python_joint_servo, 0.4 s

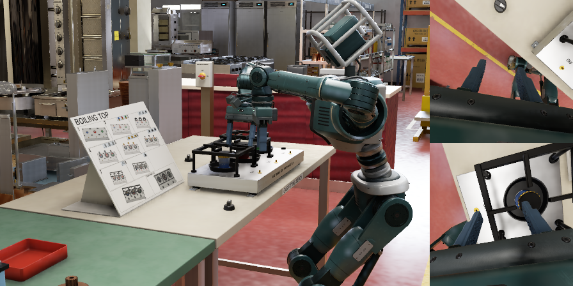R joints 108 4 -95 88 -79 71 20, 431 119 977, 14 27 -95, 90 -44 1, 69. L joints 142 71 -126 110 -71 98 35, 384 362 1012, -1 0 -100, 0 -100 0, 53. Torso joints 315. Base. Camera 603 2192 1362, -4 -98 -18, -100 4 0
right.servo_j([1.878, 0.074, -1.651, 1.539, -1.371, 1.242, 0.350])
right.gripper.move(0.069)
left.servo_j([2.474, 1.237, -2.204, 1.916, -1.237, 1.706, 0.614])
left.gripper.move(0.053)
torso.move(0.315)
base.move(0.000, 0.000, 0.000)

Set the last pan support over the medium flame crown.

right.servo_j([1.907, 0.333, -1.635, 1.747, -1.339, 1.306, 0.305])
right.gripper.move(0.072)
